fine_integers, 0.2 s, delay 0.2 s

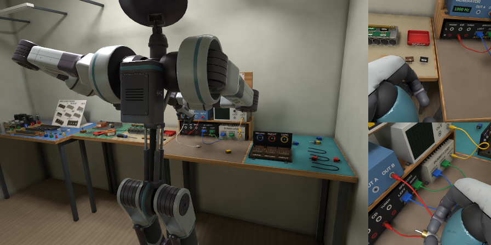R 628 176 1016, 44 46 -77, 39 -87 -30, 0, tips 25 44 133, 27 69 136, 9 56 79. L 408 409 1042, -17 -58 -80, -93 -17 32, 9, tips 24 -37 133, 26 -79 135, 9 -54 93. Base. Camera -735 -451 1383, 88 41 -24, 41 -91 -6
62764,17576,101647,-25892,-4178,-7582,0,2511,4351,13259,2726,6859,13575,889,5576,7883,40802,40933,104230,20084,-15259,2943,905,2427,-3746,13349,2599,-7944,13535,860,-5438,9256,0,0,0

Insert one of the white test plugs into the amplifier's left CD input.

69716,19904,94391,-27349,-1655,-6552,0,2796,6042,12344,3023,5292,12659,891,5574,7893,40798,40919,104209,20075,-15249,2962,893,2441,-3764,13347,2580,-7984,13546,859,-5445,9272,-3,0,0
